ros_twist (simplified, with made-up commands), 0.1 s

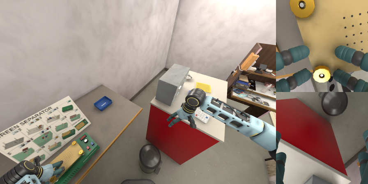R 418 -257 255, 0 0 -100, 0 100 0, 112, tips 19 -66 131, 19 66 131, -19 66 131, -19 -66 131. L 190 462 93, 7 5 -100, 64 -77 0, 29, tips 19 22 109, 19 -22 109, -19 -23 109, -19 23 109. Base. Head 0 43. Camera 135 0 775, 73 0 -68, 0 -100 0

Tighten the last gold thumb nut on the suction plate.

right_twist: {linear: {x: 0.000, y: 0.000, z: 0.000}, angular: {x: 0.00, y: 0.00, z: 0.00}}
right_gripper: {position: 0.112}
right_thumb: {thumb_x: 0.000, thumb_y: 0.000, thumb_z: 0.000}
right_index: {index_x: 0.000, index_y: 0.000, index_z: 0.000}
right_middle: {middle_x: 0.000, middle_y: 0.000, middle_z: 0.000}
right_ring: {ring_x: 0.000, ring_y: 0.000, ring_z: 0.000}
left_twist: {linear: {x: -0.023, y: 0.011, z: 0.008}, angular: {x: -0.06, y: -0.01, z: 1.45}}
left_gripper: {position: 0.029}
left_thumb: {thumb_x: 0.000, thumb_y: 0.000, thumb_z: 0.000}
left_index: {index_x: 0.000, index_y: 0.000, index_z: 0.000}
left_middle: {middle_x: 0.000, middle_y: 0.000, middle_z: 0.000}
left_ring: {ring_x: 0.000, ring_y: 0.000, ring_z: 0.000}
cmd_vel: {linear: {x: 0.000, y: 0.000}, angular: {z: 0.00}}
head: {pan: 0.00, tilt: 0.00}
